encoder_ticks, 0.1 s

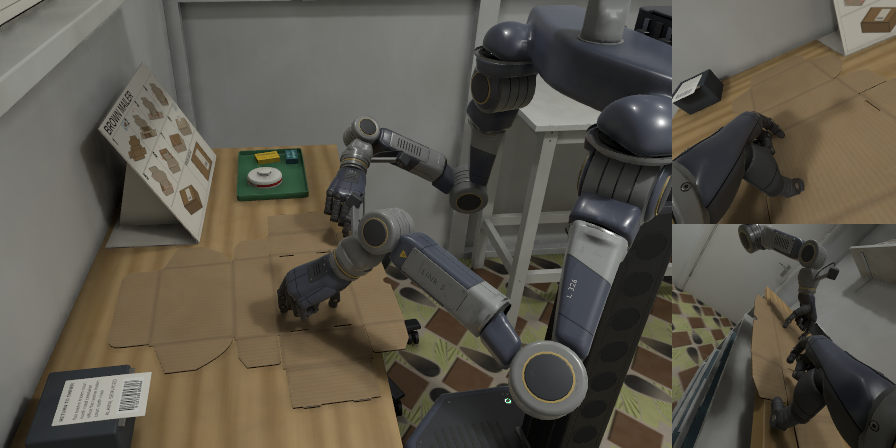R joints 78 19 -64 109 75 -91 -68, 403 -153 16, 23 32 -92, 26 89 37, 38, tips 14 10 112, 15 81 113, 6 44 74, -10 40 66, -21 39 60. L joints 41 52 -80 104 33 -71 60, 512 63 17, 0 -30 -95, -100 0 0, 48, tips 16 -3 124, 16 -88 126, 6 -44 71, -10 -40 63, -21 -39 57. Torso joints 553. Base. Camera 595 849 678, -14 -84 -53, -99 16 0
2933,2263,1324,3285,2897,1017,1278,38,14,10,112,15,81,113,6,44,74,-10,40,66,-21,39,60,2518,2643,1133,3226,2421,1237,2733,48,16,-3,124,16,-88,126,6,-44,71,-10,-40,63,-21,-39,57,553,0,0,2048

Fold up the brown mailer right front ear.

2894,2302,1335,3295,2919,1024,1314,36,15,12,111,15,82,112,6,44,74,-10,40,66,-20,39,60,2519,2632,1121,3217,2412,1244,2734,33,15,-9,124,15,-84,126,6,-44,69,-10,-40,61,-21,-39,55,552,0,0,2048
